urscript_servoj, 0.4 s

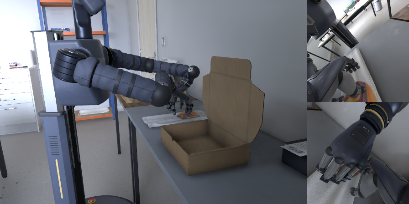R joints 69 -4 -87 91 33 -83 73, 470 177 58, 0 0 -100, 93 36 0, 53, tips 15 13 125, 21 81 125, 4 81 125, -12 82 122, -28 83 109. L joints 69 49 -78 87 108 -105 -118, 443 265 58, 0 1 -100, 94 35 0, 53, tips 15 -13 124, 21 -81 125, 4 -81 125, -13 -82 122, -27 -84 109. Torso joints 636. Base. Camera 419 -1044 433, -7 96 -25, 100 7 -4
servoj([1.1979, -0.0617, -1.5239, 1.5841, 0.5832, -1.4432, 1.2786]) # right
rq_move(113) # right
set_thumb([0.015, 0.013, 0.125]) # right
set_index([0.021, 0.081, 0.125]) # right
set_middle([0.004, 0.081, 0.125]) # right
set_ring([-0.012, 0.082, 0.122]) # right
set_little([-0.028, 0.083, 0.109]) # right
servoj([1.2110, 0.8495, -1.3528, 1.5263, 1.8913, -1.8394, -2.0604]) # left
rq_move(113) # left
set_thumb([0.015, -0.013, 0.124]) # left
set_index([0.021, -0.081, 0.125]) # left
set_middle([0.004, -0.081, 0.125]) # left
set_ring([-0.013, -0.082, 0.122]) # left
set_little([-0.027, -0.084, 0.109]) # left
set_torso([0.636])
set_base([0.000, 0.000, 0.0000])

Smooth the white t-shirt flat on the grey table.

servoj([1.1561, -0.0680, -1.5544, 1.5454, 0.5355, -1.4049, 1.2980]) # right
set_little([-0.028, 0.084, 0.109]) # right
servoj([1.1721, 0.8403, -1.3702, 1.5043, 1.8594, -1.8070, -2.1044]) # left
rq_move(112) # left
set_little([-0.028, -0.084, 0.109]) # left
set_base([0.000, 0.000, -0.0003])
